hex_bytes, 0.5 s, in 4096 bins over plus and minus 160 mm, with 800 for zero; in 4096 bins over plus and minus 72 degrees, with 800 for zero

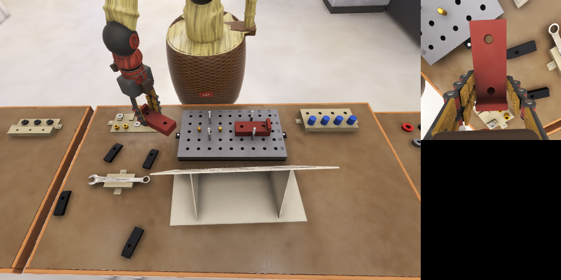R -233 562 521, -2 100 1, -54 0 -84, 49. Base. Camera 709, -3 81 59, 100 4 0

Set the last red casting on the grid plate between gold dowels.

D1A45383F800808599B39800800800
